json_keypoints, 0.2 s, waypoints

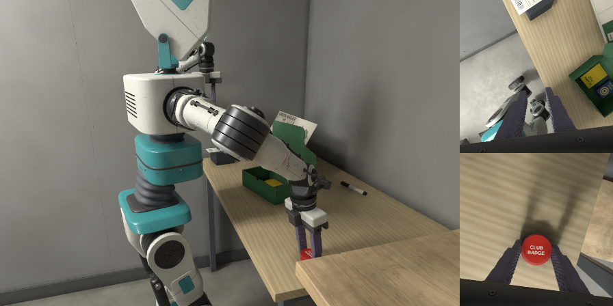R 303 -452 803, 17 -2 -98, -8 -100 0, 54. L 310 250 1128, 0 0 -100, 86 -50 0, 35. Base. Camera -235 -1009 1342, 44 85 -29, 89 -46 -2
{"right": {"points": [282.1, -450.4, 921.4, 306.0, -415.3, 803.2, 299.8, -489.5, 803.3]}, "left": {"points": [309.8, 249.9, 1248.1, 333.8, 236.1, 1128.1, 286.0, 263.8, 1128.1]}, "base": [0.0, 0.0, 0.000]}

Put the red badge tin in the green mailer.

{"right": {"points": [282.2, -450.7, 928.1, 305.8, -418.7, 809.9, 300.1, -486.5, 810.0]}, "left": {"points": [309.8, 249.9, 1248.0, 333.8, 236.0, 1128.0, 286.0, 263.8, 1128.0]}}
